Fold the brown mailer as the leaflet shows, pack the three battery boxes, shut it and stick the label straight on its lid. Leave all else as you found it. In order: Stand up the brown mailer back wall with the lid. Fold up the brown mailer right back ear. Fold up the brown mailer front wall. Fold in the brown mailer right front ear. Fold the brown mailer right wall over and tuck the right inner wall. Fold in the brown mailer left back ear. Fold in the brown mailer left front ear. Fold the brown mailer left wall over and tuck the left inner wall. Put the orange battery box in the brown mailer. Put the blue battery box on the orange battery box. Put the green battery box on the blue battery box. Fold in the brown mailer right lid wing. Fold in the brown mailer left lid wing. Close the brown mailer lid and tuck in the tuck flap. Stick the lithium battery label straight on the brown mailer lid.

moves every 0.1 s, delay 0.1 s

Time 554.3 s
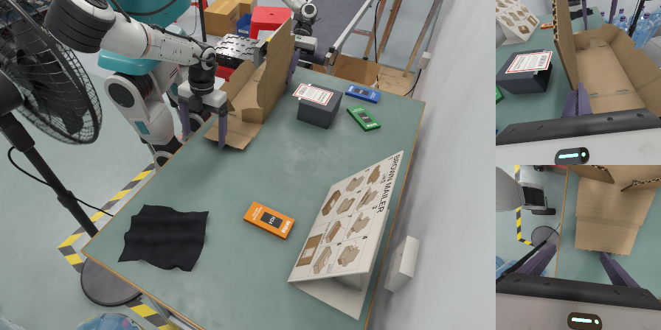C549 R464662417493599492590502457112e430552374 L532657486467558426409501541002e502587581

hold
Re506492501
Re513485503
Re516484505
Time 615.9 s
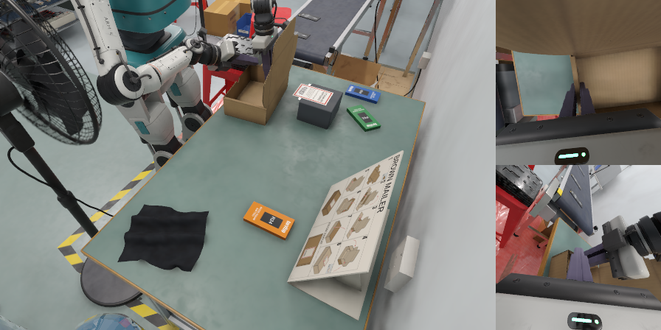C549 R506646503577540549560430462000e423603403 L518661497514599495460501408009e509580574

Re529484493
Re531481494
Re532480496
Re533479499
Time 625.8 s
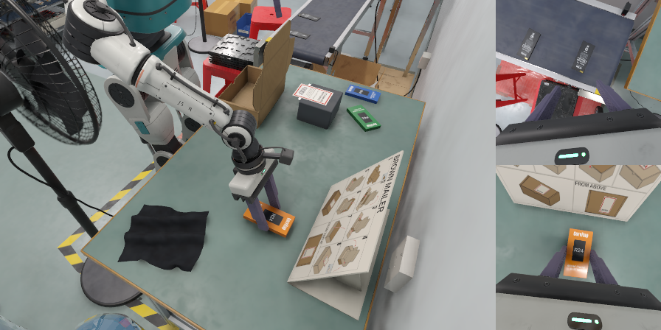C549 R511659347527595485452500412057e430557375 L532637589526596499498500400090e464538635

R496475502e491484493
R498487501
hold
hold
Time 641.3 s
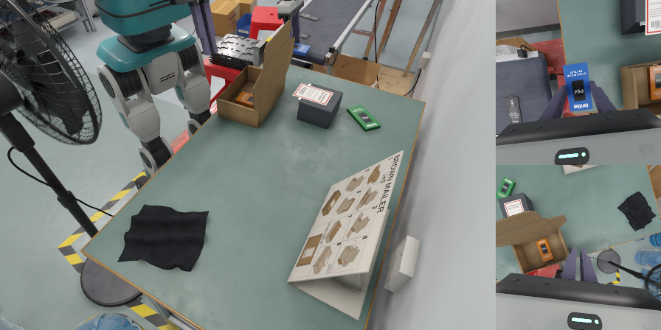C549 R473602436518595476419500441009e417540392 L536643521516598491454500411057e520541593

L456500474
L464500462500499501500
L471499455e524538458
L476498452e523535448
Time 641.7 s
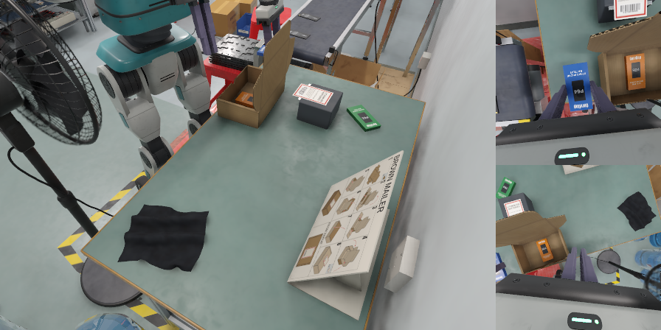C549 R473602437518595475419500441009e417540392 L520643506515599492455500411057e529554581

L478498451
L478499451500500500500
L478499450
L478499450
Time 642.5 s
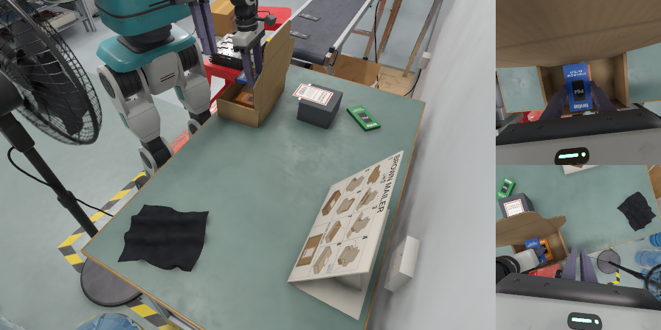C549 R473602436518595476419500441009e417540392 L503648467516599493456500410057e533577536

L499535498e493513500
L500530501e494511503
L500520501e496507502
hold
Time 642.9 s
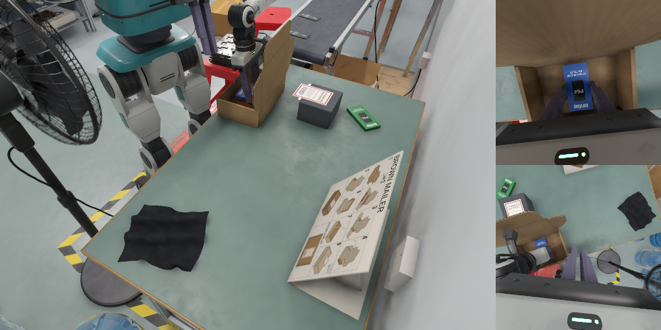C549 R473602436518595476419500441009e417540392 L503661467516598492455500410057e531582536

hold
L500500500
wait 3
L500500500500499500519
hold
hold
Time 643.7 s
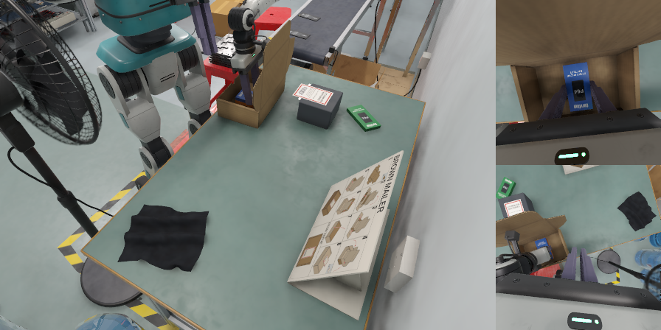C549 R473602436518595476419500441009e417540392 L503661467515598492456500410057e531582536

hold
hold
hold
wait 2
L500488500
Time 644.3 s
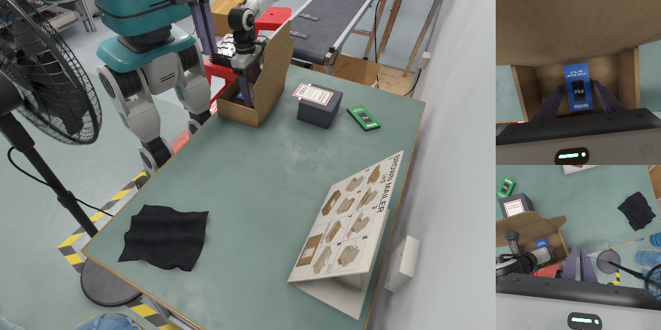C549 R473602436518595476419500441009e417540392 L503661467515598492456500410076e531582536

L500467500
L504457508
L511463521
L517477534
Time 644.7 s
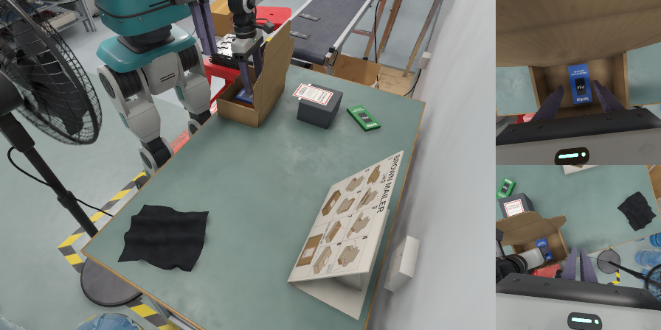C549 R473602436518595476419500441009e417540392 L505646471516598492456499410076e534576540

L520491543e506476548
L522498547501500500500
L523500547
L522501547
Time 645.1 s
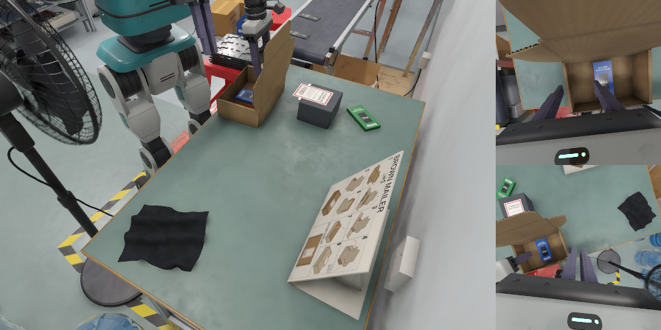C549 R473602436518595476419500441009e417540392 L514644490516598492456500410076e534565563

L523500547
L523500547
L524500546
L529500540500502500500
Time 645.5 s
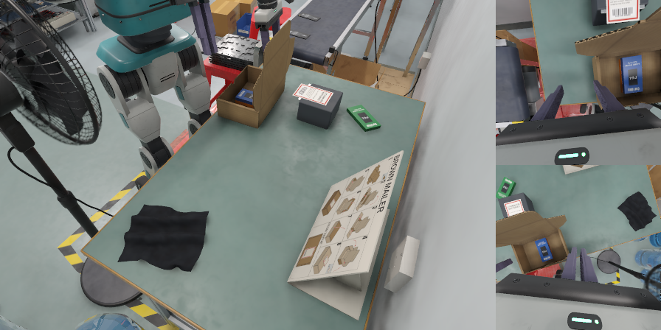C549 R473602436518595476419500441009e417540392 L524644511516598492456500410076e526550585

L538499532499504499500
L546499519498507498500
L550498505497509497500
L551497494496510496500
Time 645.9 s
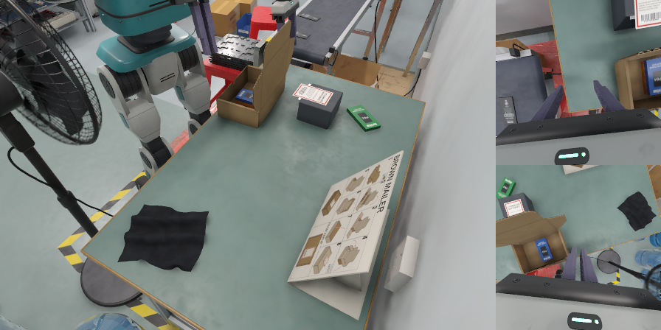C549 R473602436518595476419500441009e417540392 L542643520517598487447498415076e520541593

L551497487496511496500
L548498479496512496500
L545499472496512496500
L540500465496512496500
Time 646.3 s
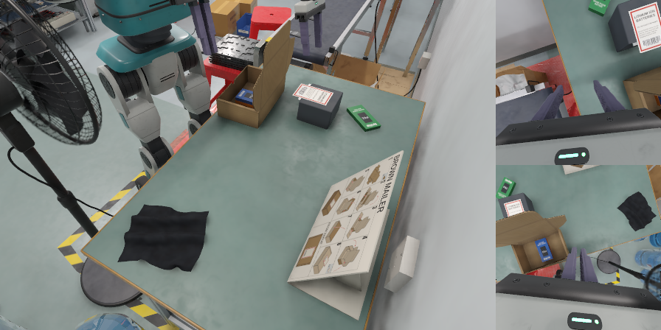C549 R473602436518595476419500441009e417540392 L564642512519596478433496426076e524545589

L535500460496512496500
L530501456496512495500e516519472
L526502453495512495500e516516469
L523502451495512496500
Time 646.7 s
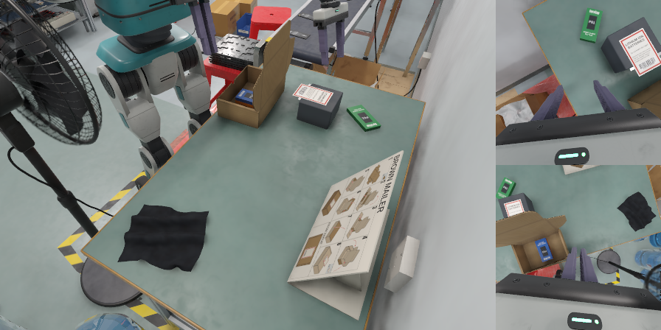C549 R473602436518595476419500441009e417540392 L578643493520593468421496439076e531554577

L522502451496511496500
L521502451496511496500
L520503451496511496500
L518505450496510496503
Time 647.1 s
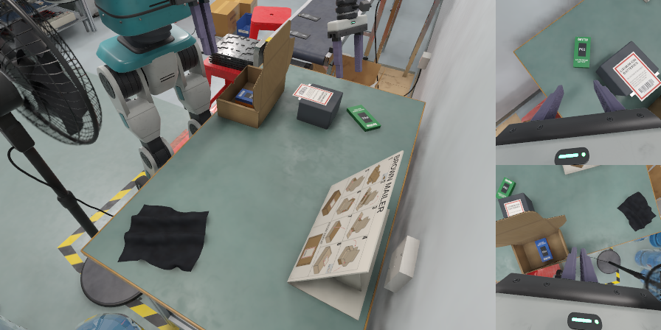C549 R473602436518595475419500441009e417540392 L587644472518590460411497454076e536562560

L516507449497508496500
L514508449497507497506
L512508449497507497500
L508507461498506497500
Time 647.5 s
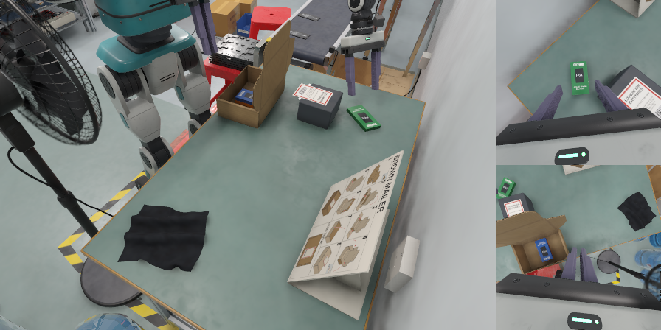C549 R473602436518595475419500441009e417540392 L594647450516587454406498465082e537569537

L504503481
hold
hold
hold
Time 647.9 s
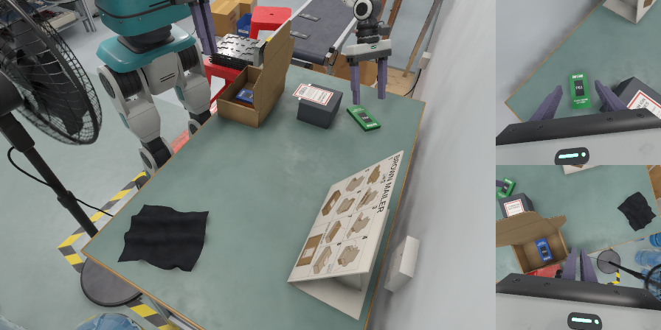C549 R473602437518595476419500441009e417540392 L595648445516587453405500468082e536570532

L500501500
hold
hold
L500513500500500500497
L500526499500500500496
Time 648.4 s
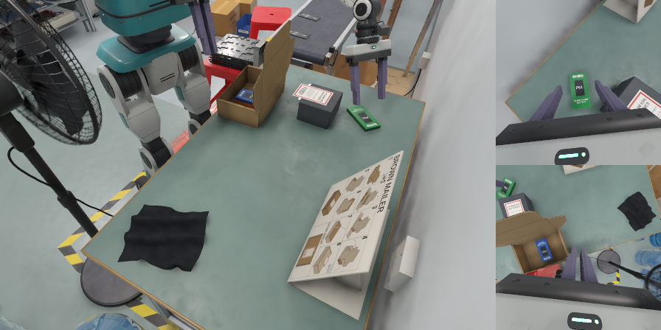C549 R473602437518595476419500441009e417540392 L595650445516587453405500468082e536571531

L500530498
L502527498
L501523499
L501517498
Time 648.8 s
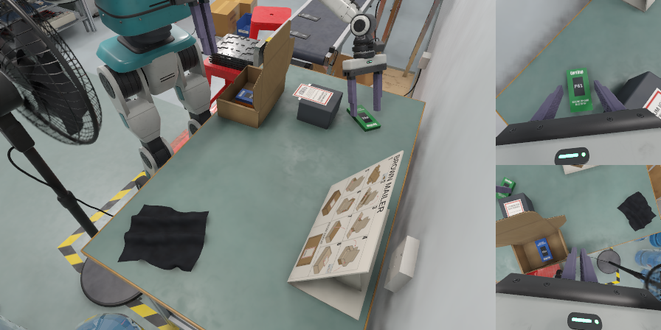C549 R473602436518595476419500441009e417540392 L595662444516587453405500468078e532576523

L501509499
hold
L500501500500500500497
L500501500500500500497
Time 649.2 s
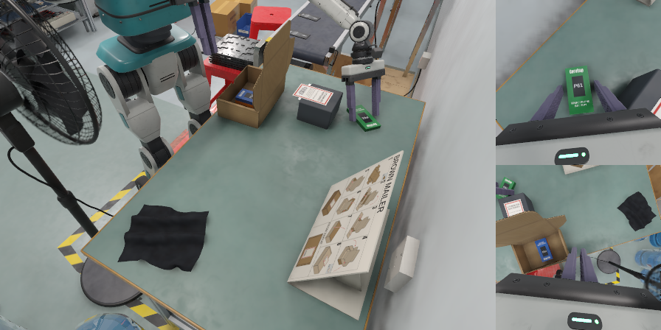C549 R473602437518595476419500441009e417540392 L595664444516587453405500468078e531577520

hold
hold
hold
hold
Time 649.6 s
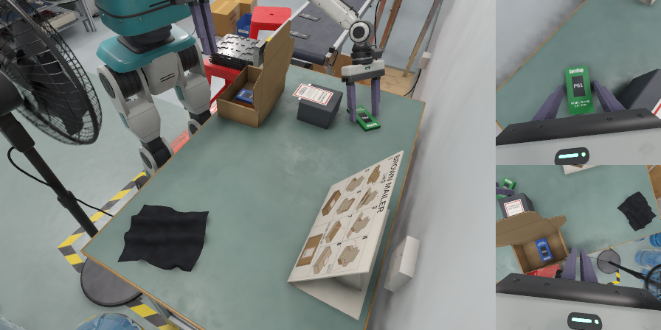C549 R473602436518595476419500441009e417540392 L595664444516587453405500468075e530578520

hold
L500499500500500500460
L500499500500500500460
L500500500500500500460
L500500500500500500490
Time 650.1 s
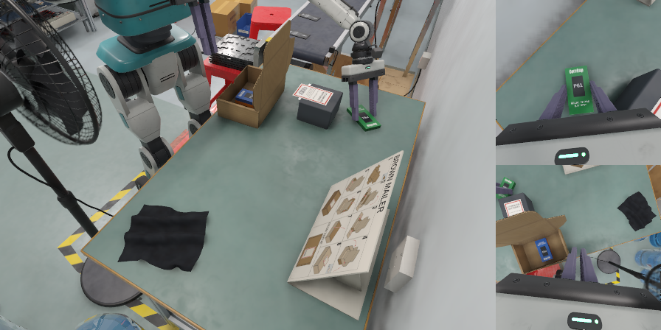C549 R473602436518595476419500441009e417540392 L595664444516587453405500468057e531577520

L500500500500500500490
L500500500500500500490
L500493501
L499481503e510489520
L498470506e514483529
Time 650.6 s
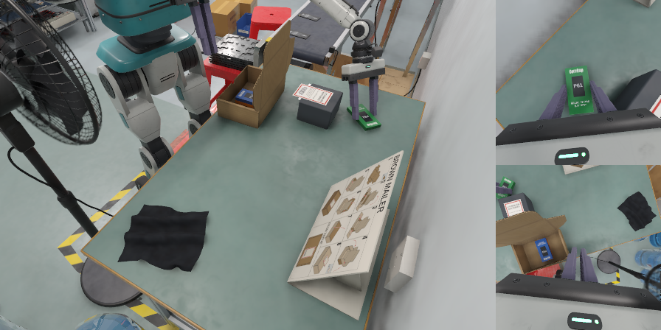C549 R473602436518595476419500441009e417540392 L595661445516587453405500467057e532576524

L497463509e514481532
L496461511e512481532
L496460512e509481530
L496469509e506485520
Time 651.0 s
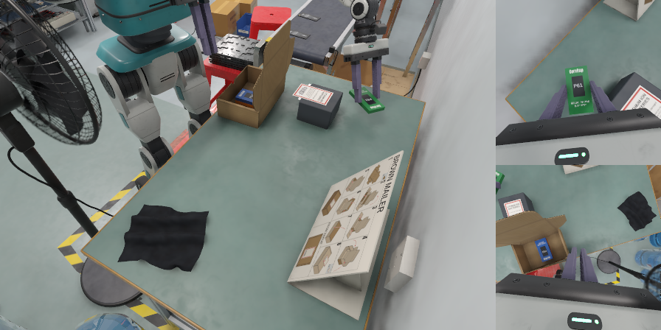C549 R473602436518595476419500441009e417540392 L594644449517587453405500467057e537567539

L499484504
hold
hold
hold
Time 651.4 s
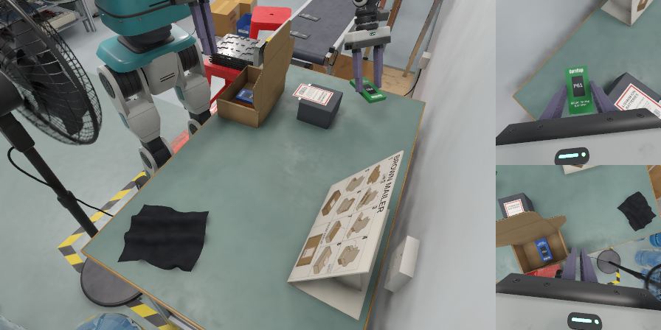C549 R473602436518595476419500441009e417540392 L593640450516587453405500468057e538565541

B499500504
B494500516
B488500531
R500499502 L500499503 B482499546
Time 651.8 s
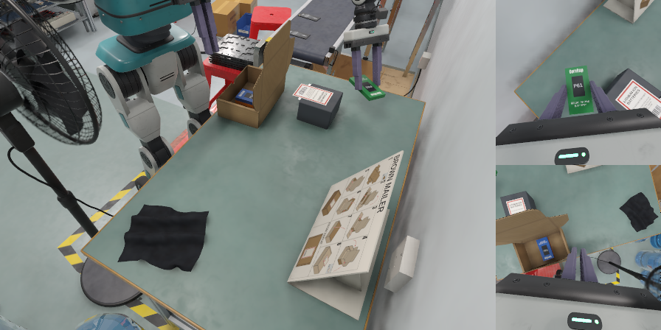C549 R475602441519595477422500437009e421540394 L594641460518587454407500463057e535565548

L500499503 B478499558
R500500501 B476499566
L500499501 B475498568
B475498566
